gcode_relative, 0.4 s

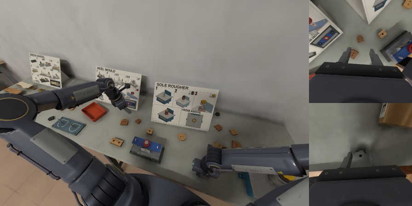R 271 -159 19, 0 0 -100, -2 -100 0, 52. L 456 335 178, 24 -25 -94, -72 -70 0, 58. Base. Camera 50 25 711, 67 21 -71, 30 -95 0

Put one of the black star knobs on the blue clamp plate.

T1 G91 G1 X0.1 Y-0.5 Z-1.6 A0.0 B0.0 C0.0 S11.9
T2 G91 G1 X-0.3 Y0.0 Z0.2
